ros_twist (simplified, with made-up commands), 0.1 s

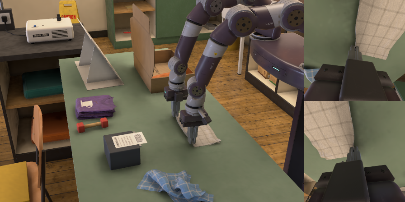R 488 -122 22, 3 0 -100, 100 1 3, 2. L 488 94 23, 4 1 -100, -100 1 -4, 2. Base. Camera 917 1208 815, -21 -86 -47, -97 24 -1

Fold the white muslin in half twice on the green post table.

right_twist: {linear: {x: 0.003, y: 0.000, z: -0.003}, angular: {x: 0.00, y: 0.00, z: 0.00}}
right_gripper: {position: 0.002}
left_twist: {linear: {x: 0.001, y: 0.004, z: -0.003}, angular: {x: 0.00, y: 0.00, z: 0.00}}
left_gripper: {position: 0.005}
cmd_vel: {linear: {x: 0.000, y: 0.000}, angular: {z: 0.00}}
